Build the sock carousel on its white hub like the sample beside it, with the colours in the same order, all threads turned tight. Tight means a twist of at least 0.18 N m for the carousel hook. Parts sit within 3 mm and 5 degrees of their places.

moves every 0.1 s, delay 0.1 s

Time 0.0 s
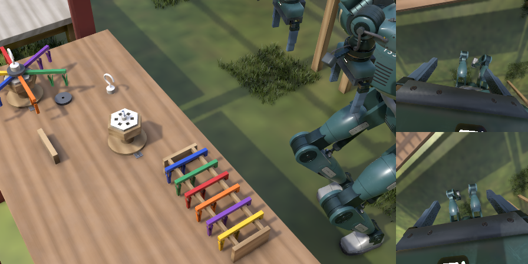C547 R563702534499600500478500597110e587662604 L594699468499600501476499597110e656662429

hold
B502499501
B507496503
B515493507
B524489511
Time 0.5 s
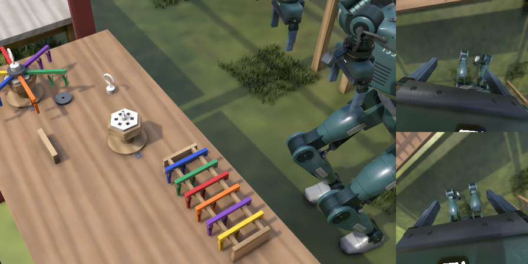C547 R561702534499600500477500597110e586662604 L592699468499600501476499597110e655662429

B531486514
B537482517
B544479520
B549477523
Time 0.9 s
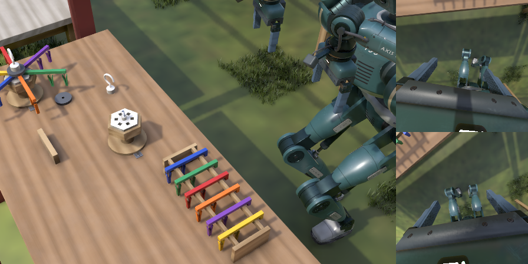C547 R546702532499600500473500596110e570662603 L581699468499600501471499596110e646662432

B554475525
B558474527
B562472528
B564471529
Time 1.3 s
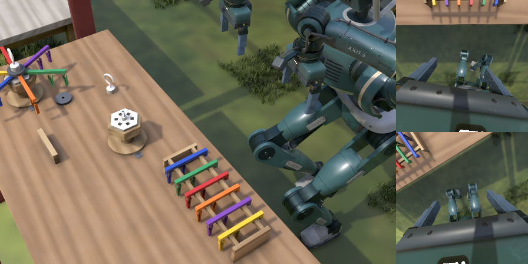C547 R522702528499600499466500594110e542662601 L561699466499600500464499593110e630662435

B565470530
B565471530
B565471530
B564471529
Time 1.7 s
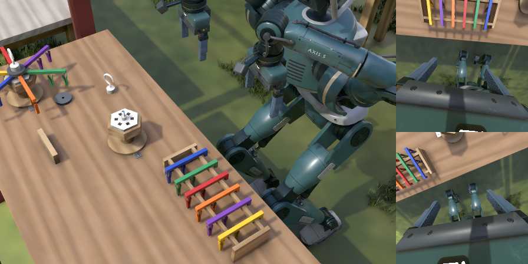C547 R494702520499600499457500590110e507662595 L538699462499600500456499590110e609662437

B561472528
B557474526
B553476525
B548478523
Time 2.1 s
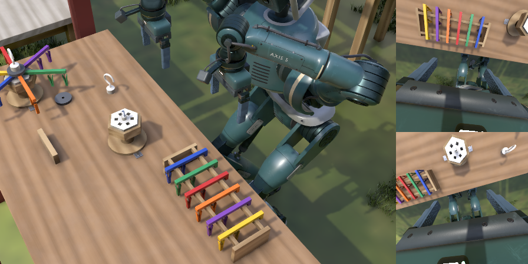C547 R468702511500600499450500587110e475662586 L517699457499600500449499586110e590662438

B543480520
B536483516
B529486513
B521490510
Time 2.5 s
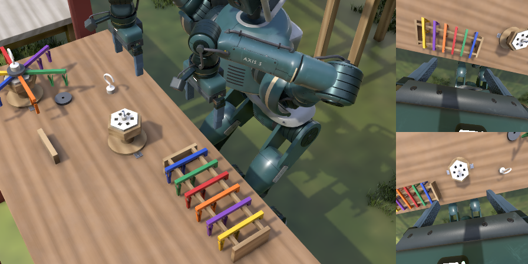C547 R451702503500600499445500584110e452662578 L503699452499600500444499583110e576662437

B514493507
B507497503
hold
hold
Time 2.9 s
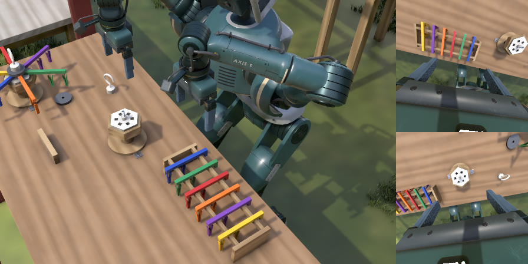C547 R446702501500600499444500583110e444662575 L499699451499600500443499582110e571662437

hold
hold
hold
L501500499
L502500497500499500500
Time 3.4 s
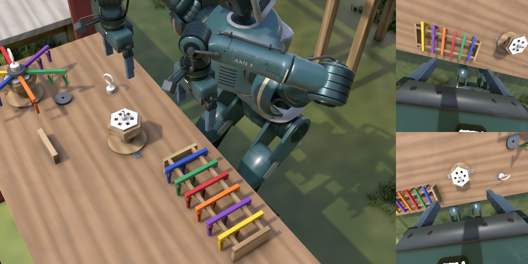C547 R447702501500600499444500583110e444662575 L499699451499600500443499582110e571662437

L505499494500497501500
L508498491500495501500
L511498488499494502500e515501502
L514499485499492502500e520502503
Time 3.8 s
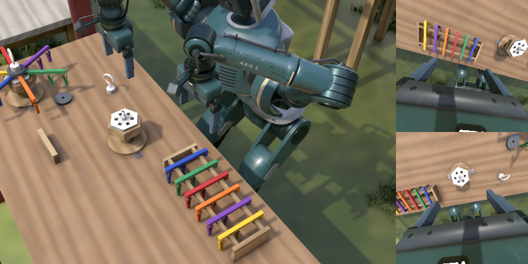C547 R447702501500600499444500583110e444662575 L502699448498600500439499579110e574663436

L517499483500491503500e523505501
L520500481501489503500e525509500
L523502479501488503500e527511500
L525504479502488503500e529514500
